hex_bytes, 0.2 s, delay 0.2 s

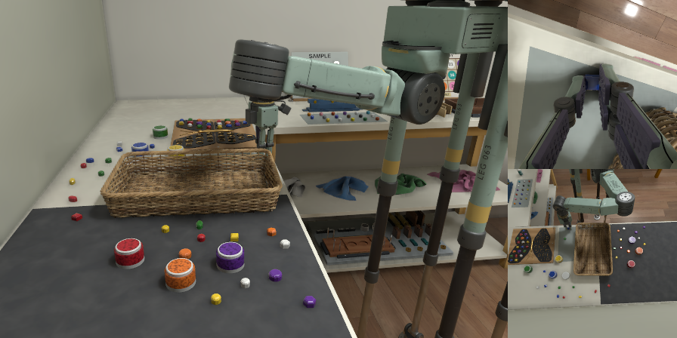R 26 413 1053, 0 100 0, 44 0 -90, 15. Base. Camera 437, 0 40 92, 100 0 0

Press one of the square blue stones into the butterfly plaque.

8596656B48087FD8C7FFF800800800
